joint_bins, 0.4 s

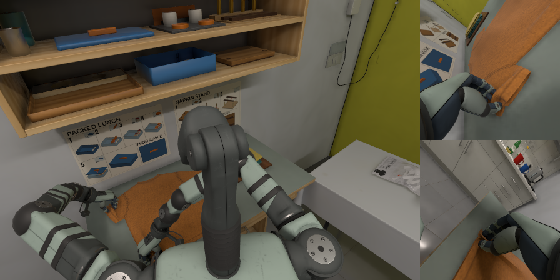R joints 109 -15 63 96 19 -11 -79, 280 221 13, -1 0 -100, -33 94 0, 10, tips 13 27 105, 18 48 106, 3 50 105, -10 46 103. L joints 118 54 23 69 10 -45 -105, 546 418 14, 5 3 -100, -56 83 0, 15, tips 13 -23 105, 18 -52 106, 3 -50 106, -10 -51 102. Torso joints 664. Base. Camera -189 35 800, 83 -9 -55, -14 -99 -6

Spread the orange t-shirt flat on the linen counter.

128 129 128 129 128 129 128 0 128 132 128 128 124 128 128 124 128 128 124 127 128 127 129 129 128 129 129 2 128 124 128 128 130 128 128 133 128 128 133 128 128 128 128 128
